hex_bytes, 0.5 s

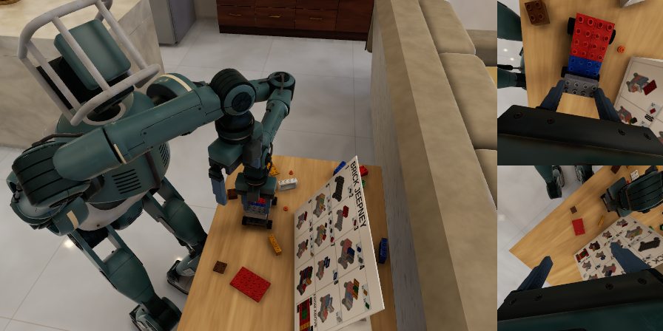R -36 527 493, 0 100 0, 56 0 83, 110. L -2 837 668, 0 100 -1, 98 0 -22, 57. Base. Camera 929, -2 70 71, 100 3 0

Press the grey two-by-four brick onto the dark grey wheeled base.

8008008008008008000008078218D181780F80092B800800800
